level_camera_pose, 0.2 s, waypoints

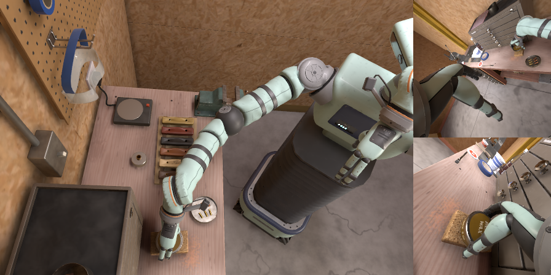R -7 871 136, 0 100 0, -26 0 -96, 74, tips 12 -10 103, 18 76 105, 4 76 106. L 374 540 261, 0 100 0, 56 0 83, 81, tips 13 10 103, 18 -89 104, 3 -89 105. Camera 915, 10 87 48, 99 -11 0
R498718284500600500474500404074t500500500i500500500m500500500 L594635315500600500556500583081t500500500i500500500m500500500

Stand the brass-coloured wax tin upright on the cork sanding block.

R498718284500600500474500404077t500499499i500502500m500503500
